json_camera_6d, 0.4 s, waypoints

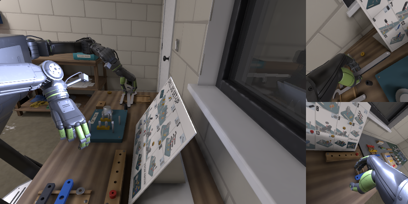R -241 121 539, -6 90 42, 75 32 -58, 47, tips 15 16 124, 24 78 125, 6 78 126, -10 40 66, -22 39 59. L -136 -55 939, -4 89 45, -100 -2 -6, 11, tips 15 -34 124, 23 -61 125, 5 -59 126, -10 -43 56, -22 -42 51. Base. Camera 478, 6 -90 -43
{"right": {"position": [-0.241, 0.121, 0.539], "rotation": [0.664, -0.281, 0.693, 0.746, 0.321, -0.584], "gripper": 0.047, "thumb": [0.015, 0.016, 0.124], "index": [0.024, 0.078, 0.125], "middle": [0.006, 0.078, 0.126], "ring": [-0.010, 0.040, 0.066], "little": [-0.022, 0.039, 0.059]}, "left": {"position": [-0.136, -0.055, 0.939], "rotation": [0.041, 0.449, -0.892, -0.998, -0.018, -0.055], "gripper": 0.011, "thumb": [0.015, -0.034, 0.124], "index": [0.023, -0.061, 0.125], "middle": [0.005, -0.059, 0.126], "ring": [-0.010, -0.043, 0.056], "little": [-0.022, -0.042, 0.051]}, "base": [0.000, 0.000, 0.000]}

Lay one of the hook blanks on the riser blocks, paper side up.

{"right": {"position": [-0.241, 0.122, 0.539], "rotation": [0.664, -0.281, 0.693, 0.746, 0.322, -0.583], "gripper": 0.047, "thumb": [0.015, 0.015, 0.124], "index": [0.024, 0.078, 0.125], "middle": [0.006, 0.078, 0.126], "ring": [-0.010, 0.040, 0.066], "little": [-0.021, 0.039, 0.058]}, "left": {"position": [-0.212, 0.000, 0.841], "rotation": [0.022, 0.399, -0.917, -0.999, -0.017, -0.032], "gripper": 0.000, "thumb": [0.016, -0.056, 0.116], "index": [0.021, -0.049, 0.121], "middle": [0.005, -0.048, 0.120], "ring": [-0.010, -0.044, 0.056], "little": [-0.021, -0.041, 0.052]}, "base": [0.000, 0.000, 0.000]}
